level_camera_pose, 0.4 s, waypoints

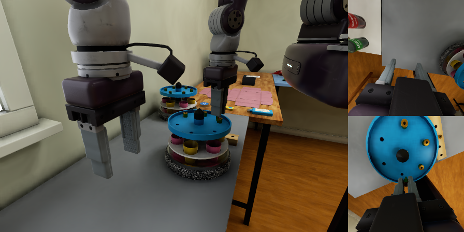R 124 177 474, 1 100 1, 64 -2 77, 14. L -86 159 231, 0 100 0, 43 0 90, 55. Base. Camera 370, 0 38 93, 100 1 0
R531544368501600501564498577014 L478540308500600500543500590055 B500500500

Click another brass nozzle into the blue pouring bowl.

R529549366500600500564500577000 L479540308
